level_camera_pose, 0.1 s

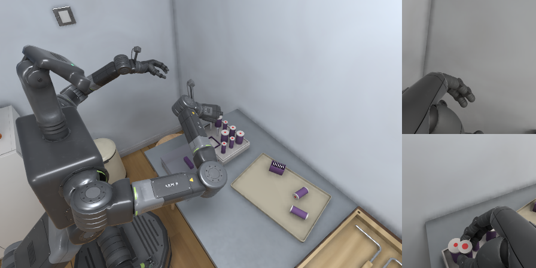R 52 661 792, 7 75 66, 99 -1 -10, 16, tips 15 31 124, 23 62 125, 7 63 125, -11 42 56, -22 42 51. L -192 602 1042, 82 57 -5, -7 0 -100, 45, tips 15 -17 124, 24 -77 125, 6 -77 125, -10 -40 66, -21 -39 59. Base. Camera 823, 0 71 70, 100 0 0
R513665448507575566599499490016t500500500i500500500m500500500r500500500l500500500 L452651511582557495493500400045t500500500i500500500m500500500r500500500l500500500 B500500500

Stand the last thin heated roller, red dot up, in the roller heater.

R512669450507575566600499490001t501511497i499495499m500496498 L452651510582558495493500400045i500501500l501500500
